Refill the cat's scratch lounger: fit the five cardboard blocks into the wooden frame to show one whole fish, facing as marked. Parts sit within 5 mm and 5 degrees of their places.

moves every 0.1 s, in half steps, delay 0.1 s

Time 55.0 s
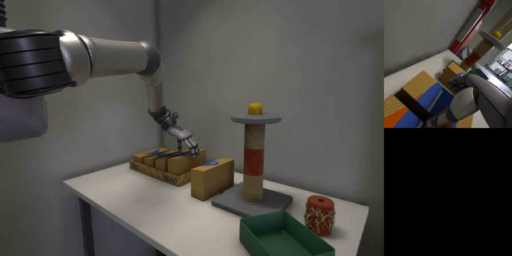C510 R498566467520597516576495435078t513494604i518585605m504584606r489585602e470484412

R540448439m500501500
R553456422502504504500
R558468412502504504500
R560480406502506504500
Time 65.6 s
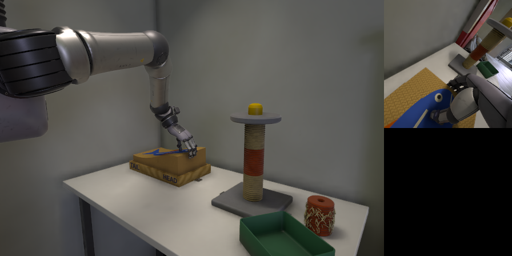C510 R496565468509595530576513437056t513506605i517575605m503575606r489575602e477480407

hold
Rt500494500i500505500m500505500r500505500
R498496498t499486499i500513499m500515499r500510500
R500494498t499484498m500516499r500514500
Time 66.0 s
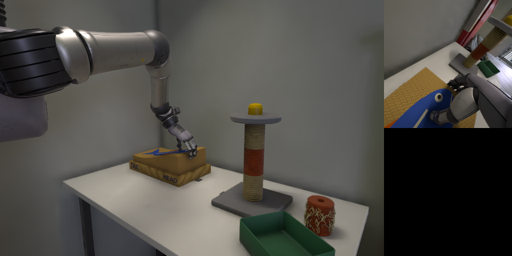C510 R496565468508595531576514437062t513503605i517578605m503578606r489578603e477480407

R500488496i500508499m500509500
R502478496t500495499m500502500
R502466496
R496444496
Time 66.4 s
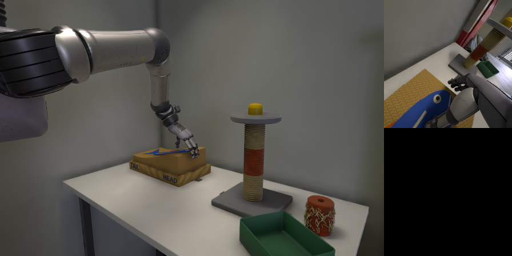C510 R497563467508595531576514437081t512490603i518589604m503590605r489590603e477479406

R490424495
R483410483
R480408469
R475416452
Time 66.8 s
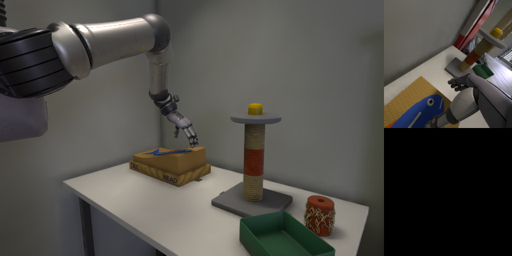C510 R495551466508595531576514437081t513490603i518589604m503590605r489590603e478471403

R470430446
R475454456
hold
hold
